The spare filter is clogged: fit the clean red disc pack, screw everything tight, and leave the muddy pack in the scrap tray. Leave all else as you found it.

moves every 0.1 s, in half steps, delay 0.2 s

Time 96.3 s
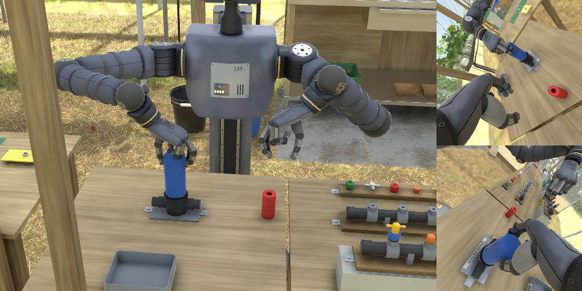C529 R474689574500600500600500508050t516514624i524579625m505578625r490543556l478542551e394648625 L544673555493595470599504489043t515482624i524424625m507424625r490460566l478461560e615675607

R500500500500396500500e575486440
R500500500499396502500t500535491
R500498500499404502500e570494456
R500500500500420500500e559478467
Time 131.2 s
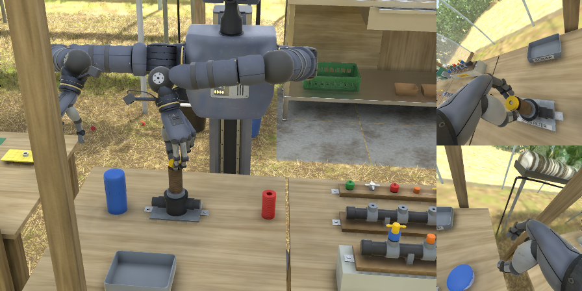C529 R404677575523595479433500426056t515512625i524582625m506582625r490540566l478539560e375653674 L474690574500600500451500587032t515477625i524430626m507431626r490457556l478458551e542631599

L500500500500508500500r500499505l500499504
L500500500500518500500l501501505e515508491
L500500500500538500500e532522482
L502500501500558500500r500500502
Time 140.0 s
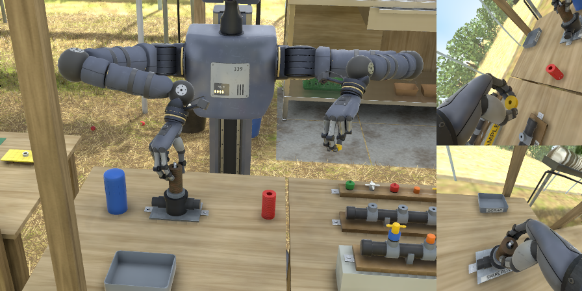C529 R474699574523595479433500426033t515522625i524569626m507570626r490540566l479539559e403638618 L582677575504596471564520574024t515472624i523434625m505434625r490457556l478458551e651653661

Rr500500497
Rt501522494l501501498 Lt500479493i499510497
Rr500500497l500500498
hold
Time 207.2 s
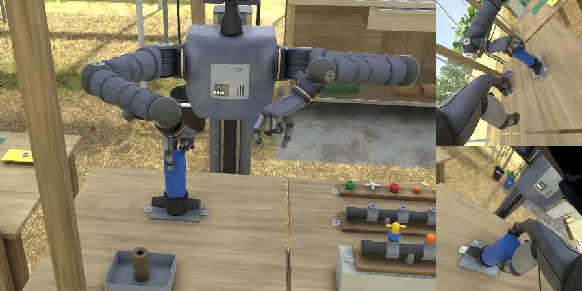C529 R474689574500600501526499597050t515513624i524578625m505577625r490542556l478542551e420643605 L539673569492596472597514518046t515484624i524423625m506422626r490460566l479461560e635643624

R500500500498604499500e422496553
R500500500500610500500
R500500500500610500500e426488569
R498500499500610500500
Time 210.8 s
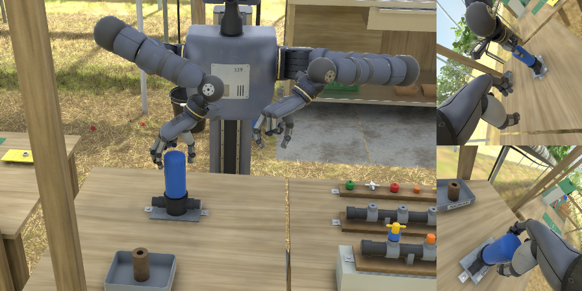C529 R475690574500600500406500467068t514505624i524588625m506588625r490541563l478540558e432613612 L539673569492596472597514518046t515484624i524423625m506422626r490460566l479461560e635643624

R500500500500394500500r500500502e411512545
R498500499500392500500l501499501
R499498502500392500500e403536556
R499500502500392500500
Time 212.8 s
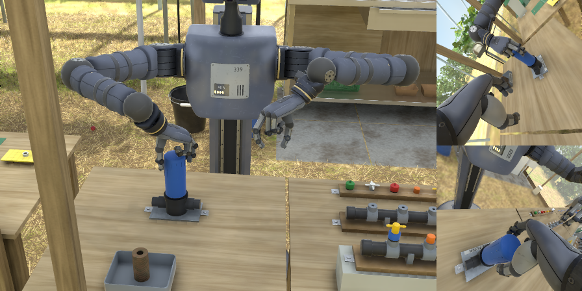C529 R475689574501600500575499567068t514505624i524588625m506588625r490540566l479539559e405644615 L539673569492596472597514518046t515484624i524423625m506422626r490460566l479461560e635643624

R500500500498430503500t501507500i500493500m500493500e549498473
R499500502499454504500t501512500i500488500m500488500
R499500502500478503500t500512500i500488500m500488500
R498500499500498500500t500511500i500488500m500488500
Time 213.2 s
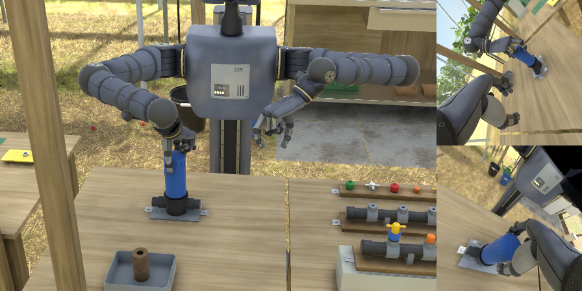C529 R475689574501600500524500597061t515508624i524584625m506584625r490540566l479539559e419644606 L539672569492596472597514518046t515484624i524423625m506422626r490460566l479461560e635643624

R498500499500518500500t500509499i499496500m500497499r500500499
R498500499499546502500t501522497i499490499m500491497r500500497l500500498e468498518
R498502499499574502500t503535492i498485497m500485495
R498500499500594500500i498483497m500484495r500500497l501500497e429498546
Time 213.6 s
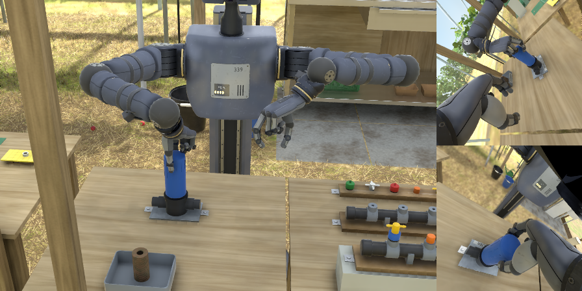C529 R475689574500600501528499596052t514512625i524579626m506578626r490540566l479539559e420644605 L539672569492596472597514518046t515484624i524423625m506422626r490460566l479461560e635643624

R500500500498606499500t504536491i498480496m500481495r500500497
R499500502498612499500l501501497e420490567
R499500502500612500500t505536490r500500497
R500500500500612500500r500500497l500500498e435480573
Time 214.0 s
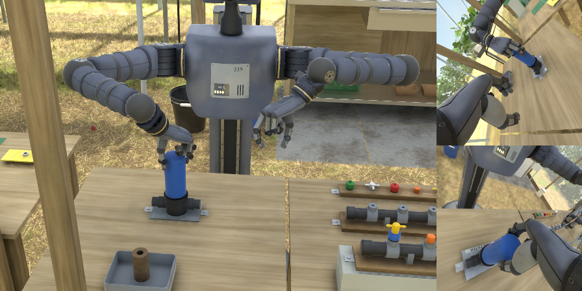C529 R475690574500600500584500554050t514514625i525579626m506578625r490540562l479539556e407644614 L539673569492596472597514518046t515484624i524423625m506422626r490460566l479461560e635643624

R500500500498606499500l500500498e450470567
R499500502498594499500r500501497l500500498e468456556
R500500503498584499500
R502500501500578500500
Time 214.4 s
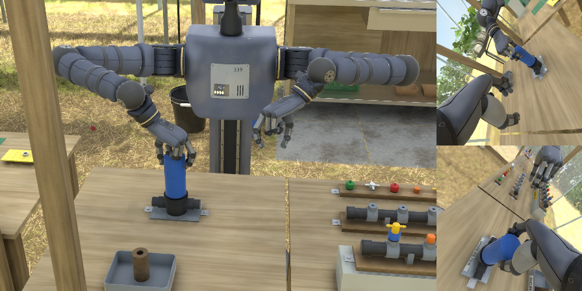C529 R474690573500600500599500486050t515514625i525579626m506578626r491540559l479540554e393639628 L539672569492596472597514518046t515484624i524423625m506422626r490460566l479461560e635643624

R500500503500576500500r499501499l500501499e507450521
R500500503499574502500
R502500501499576502500e515476494
R502500501500580500500t505536490r500501499l500501499e517502475
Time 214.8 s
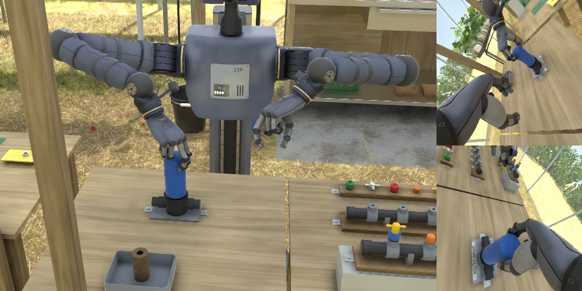C529 R474690573501600500569500427049t515514624i525579626m506578626r490541557l479540552e392629635 L539673569492596472597514518046t515484624i524423625m506422626r490460566l479461560e635643624

R502500501500582500500
R502500501499592502500
R503500502500604503500
R504500501500610503500e596454436
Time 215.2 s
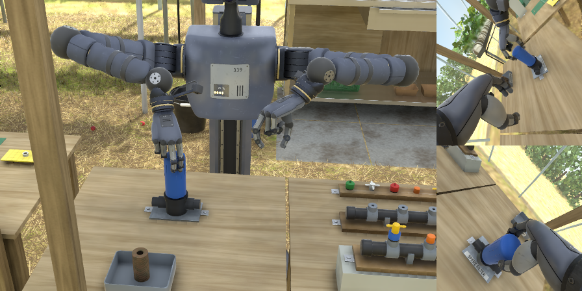C529 R474690573501600500515500401050t515514624i525579626m506578626r490542556l478542551e396626632 L539672569492596472597514518046t515484624i524423625m506422626r490460566l479461560e635643624

R503500500500612503500
R503500500499612502500e603474444
R503500500500610500500
R503500500502600501500t506536490i497480496r500501500
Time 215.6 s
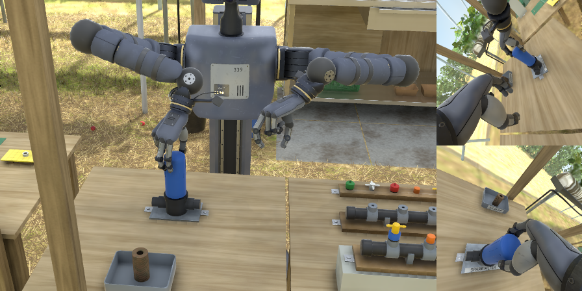C529 R474690574500600500438500421049t515514624i525579626m506578626r490542556l478542551e414618619 L539672569492596472597514518046t515484624i524423625m506422626r490460566l479461560e635643624

R503500500502586501500t506531493i497483497m500484496e571486477
R503500500502560501500t502513498i499493499m500493498e555476492
R503500500502532501500t499500500i501500500m500501500r500499500
R501500498500512500500t499498500i500501500m500502500
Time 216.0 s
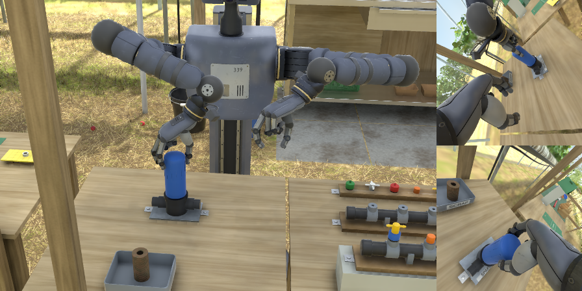C529 R474690574500600500402500478050t515514624i524579626m506578626r490543556l478542551e430615611 L539673569492596472597514518046t515484624i524423625m506422626r490460566l479461560e635643624

Rt500497500i500502500m500502500
Rt501496500i500503500m500503500
Rt501490500i500510500m500510500r500499504l500499503
Rt500493500i499508500m500509500
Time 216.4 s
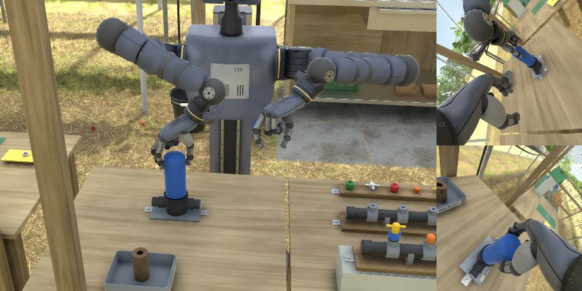C529 R474690574500600500401500487055t514511624i525582626m506581626r490542556l478542551e434614611 L539673569492596472597514518046t515484624i524423625m506422626r490460566l479461560e635643624

Rt500497500i499504500m500504500r500497505l501498506
R500500500500498500500i499499500r500499505l500499504
R500500500500488500500l500500503
R500498500500476500500t500501500r500501503l500500502
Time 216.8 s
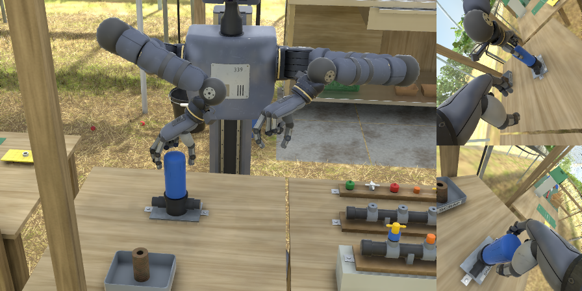C529 R475690574500600500401500487071t515504624i524589626m506590626r490541560l478540554e434614611 L539673569492596472597514518046t515484624i524423625m506422626r490460566l479461560e635643624

R499498502500454500500r500500502
R499500502500430500500r500500502
R499500502500410500500l500500501e441496533
R500500500500398500500
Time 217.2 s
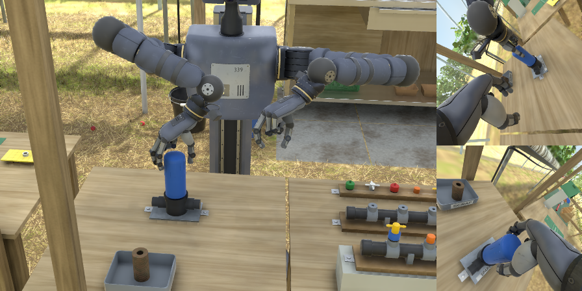C529 R475690574500600500408500461068t515505624i524588626m506588626r490540565l478540558e431614612 L539673569491596472597514518046t515484624i524423625m506422626r490460566l479461560e635643624

R500500500500394500500e409514548
R499500502500392500500l501499501
R499500502498392499500e401540557
R497500500498394499500
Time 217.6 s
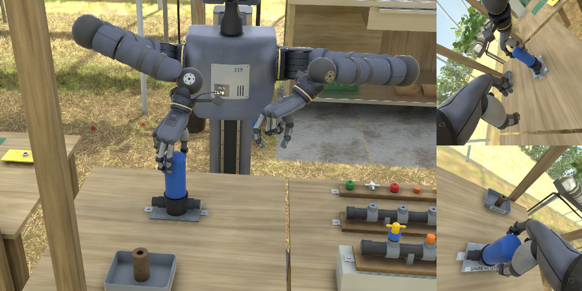C529 R475690574500600500460500408068t515505624i524588626m506588626r490540566l478540559e415615620 L539672569491596472597514518046t515484624i524423625m506422626r490460566l479461560e635643624

R497500500500404500500
R498500499501414498500e452536539
R501500498501420498500
R500498497498424499500
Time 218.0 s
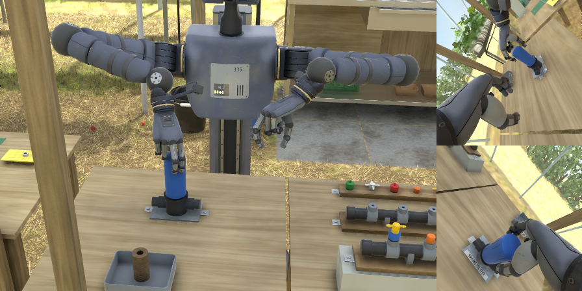C529 R474690574499600500534500406068t515505624i524588626m506588626r490540566l479539560e397624632 L539673569492596472597514518046t515484624i524423625m506422626r490460566l479461560e635643624

R498500499498426499500
R498502499500424500500
R498500499500420500500
R500500500500418500500
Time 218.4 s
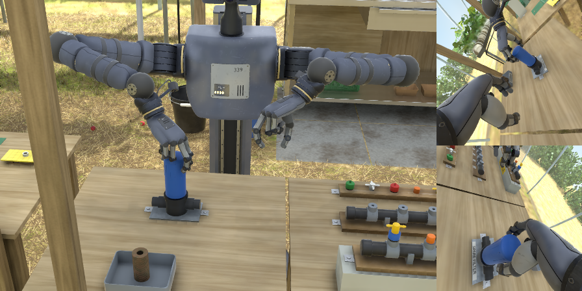C529 R475690574500600500575500434068t515505624i524588626m506588626r490540566l479539560e391631635 L539672569492596472597514518046t515484624i524423625m506422626r490460566l479461560e635643624

R502500501500410500500
R502500501500400500500
R501500498500392500500e555522434
R501502498500390500500
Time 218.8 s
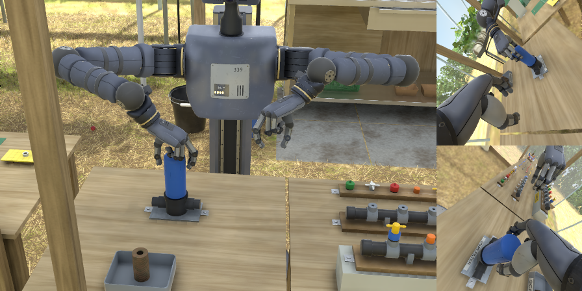C529 R474690574500600500599500490068t515505624i524588626m506588626r490540566l479539560e393640628 L539672569492596472597514518046t515484624i524423625m506422626r490460566l479461560e635643624

R503500500500390500500e578502434
R502500501499392502500
R500500500499402502500
R500500500500418503500t500502500m500498500e562498463
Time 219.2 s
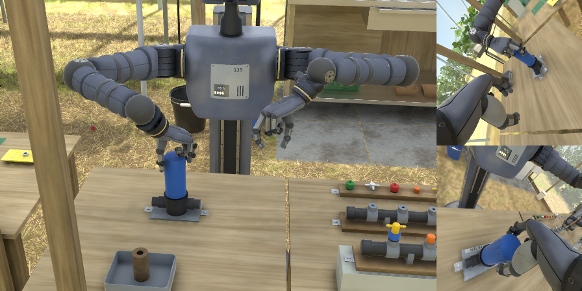C529 R475690573501600500569499572068t515505624i524588626m506588626r490540566l479539560e407644613 L539673569492596472597514518046t515484624i524423625m506422626r490460566l479461560e635643624

R497500500500442503500t500510500i500491500m500490500
R497500500499464502500t500512500i500489500m500488500
R499502502499486502500t500511500i500489500m500488500
R500500500499504502500t500498500i500492500m500495500
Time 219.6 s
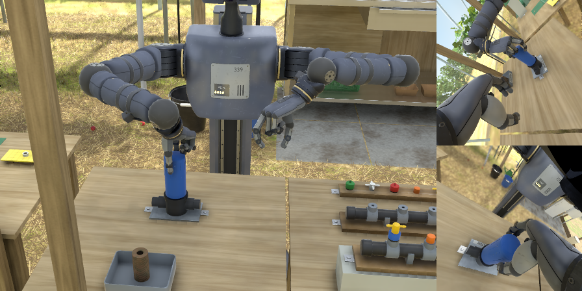C529 R475690574501600501522499598058t515510624i524584626m506583626r490540566l479539560e420644605 L539673569492596472597514518046t515484624i524423625m506422626r490460566l479461560e635643624

R500500500499528502500t500509499i499497499m500495498l500501499
R498500499500554500500t502523496i499491498m500490496r500500497l500500498e464496520
R498500499500580500500t503536492i498486497m500485495l500500497
R498500499500600500500i498484497m500484495l501500497e426496549
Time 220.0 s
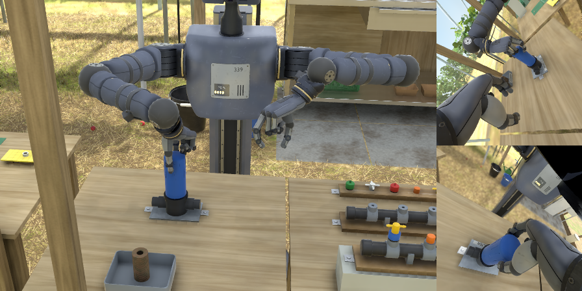C529 R475690574500600500532500595052t515511624i524579626m506578626r490540566l479539559e419644605 L539673569492596472597514518046t515484624i524423625m506422626r490460566l479461560e635643624

R500500500500610500500t504536491i498482497m500481495r500500497
R499500502498612499500i498481497l501501498e421492568
R499500502498610499500r500500497l500500498
R500500500500610500500i497482497r500500497l500500498e439480571
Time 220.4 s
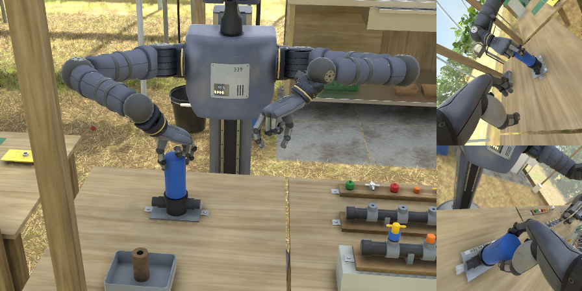C529 R474690573499600500588500548050t514514624i525579625m506578625r491540562l479539556e405643615 L539672569492596472597514518046t515484624i524423625m506422626r490460566l479461560e635643624

R500500500500604500500e458460563
R499500502498592499500r499501497l500501498
R499500502498582499500e486454540
R502500501498576499500
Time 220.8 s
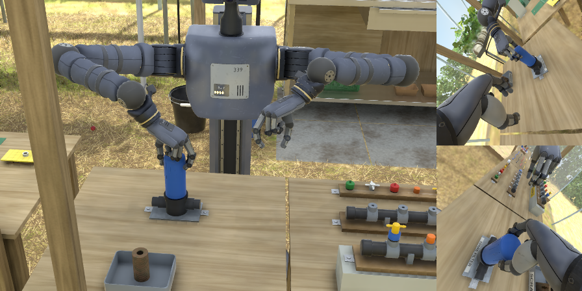C529 R474690573500600500596500472050t514514624i524579625m506578625r491540559l479539554e393638629 L539673569492596472597514518046t515484624i524423625m506422626r490460566l479461560e635643624

R502500501500574500500r500501499l500501499
R502500501500572500500e513466503
R502500501500576500500e513492487
R502500501499580502500t505536491r500501499l500501499e519500472
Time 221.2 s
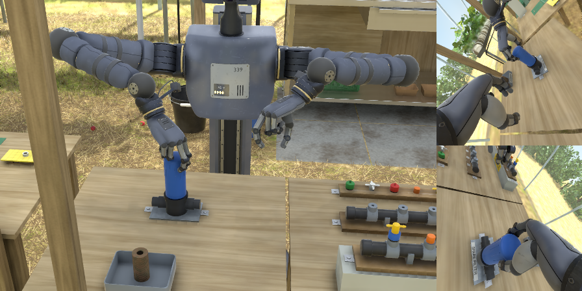C529 R474690573501600500565500424050t514514624i524579625m506578625r490541557l478541552e392629635 L539673569492596472597514518046t515484624i524423625m506422626r490460566l479461560e635643624

R502500501499586502500
R502500501502598501500
R502500501502608501500e584456439
R502500501499610502500
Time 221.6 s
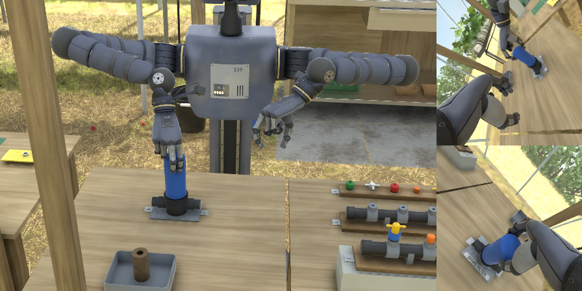C529 R474690574501600500519500402050t514514624i524579625m506578625r490542556l478542551e397626631 L539673569492596472597514518046t515484624i524423625m506422626r490460566l479461560e635643624

R502500501500608503500e600466441
R503500500502600501500t506536490r499501500
R503500500500588503500
R502500501500574503500
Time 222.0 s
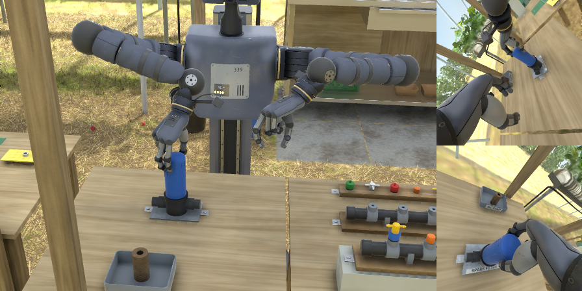C529 R474690574501600500435500424050t513514624i524578625m506579626r490542556l478542551e415618618 L539672569492596472597514518046t515484624i524423625m506422626r490460566l479461560e635643624

R500500503502562501500t511536490m499480494e544500479
R500500503503552500500t513535490
R500500503502544501500t516535491e533488493
R502500501500534500500t519535491e533480500
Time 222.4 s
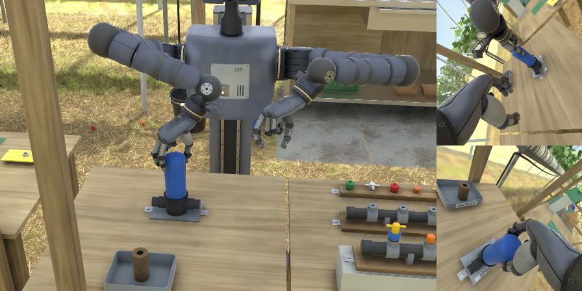C529 R474691573500600499406500465049t507515624i525578626m508579626r489543556l478542551e427617611 L539673569492596472597514518046t515484624i524423625m506422626r490460566l479461560e635643624

R503498500500526500500t521535491
R501498498501516498500t523535490i495482496
hold
Rt525535490i494481496
